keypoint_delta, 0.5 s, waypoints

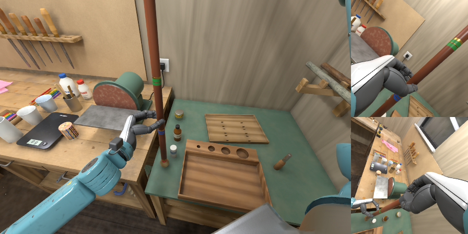R -46 -40 328, -1 100 0, -68 -1 73, 21, tips 16 28 124, 22 65 126, 4 64 125. L -56 322 329, 86 9 50, 51 -1 -86, 18, tips 14 -29 124, 21 -61 125, 3 -62 125. Base. Head -22 44. Camera 638, 0 69 72, 100 0 0

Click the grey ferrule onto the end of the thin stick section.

R498503500491499511511499489t501514496i498489497m501495498 L500500500493501513507500488t500463483i499525488m502514494 B500500500
